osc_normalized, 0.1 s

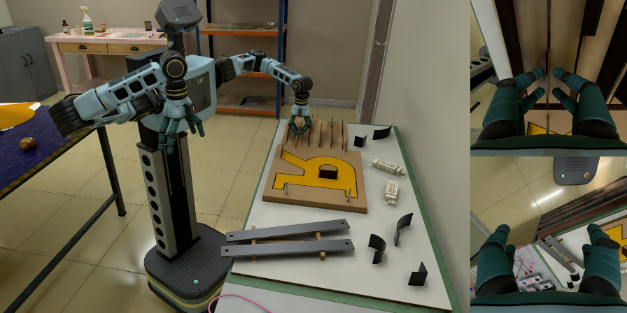R 337 -269 326, 0 0 -100, 0 100 0, 112, tips 19 -66 131, 19 66 131, -19 66 131, -19 -66 131. L 338 449 70, -1 0 -100, 91 41 -1, 12, tips 19 14 131, 19 -14 131, -19 -14 131, -19 14 131. Base. Camera 1042 -878 794, -55 67 -50, 78 62 -3

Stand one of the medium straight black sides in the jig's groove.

[0.000, 0.000, 0.000, 0.000, 0.000, 0.000, -1.00, 0.000, 0.000, 0.000, 0.000, 0.000, 0.000, 0.000, 0.000, 0.000, 0.000, 0.000, 0.000, 0.000, 0.000, 0.000, 0.000, 0.000, 0.000, 0.95, 0.000, -0.008, 0.000, 0.000, 0.008, 0.000, 0.000, 0.007, 0.000, 0.000, -0.008, 0.000, 0.000, 0.000, 0.000]
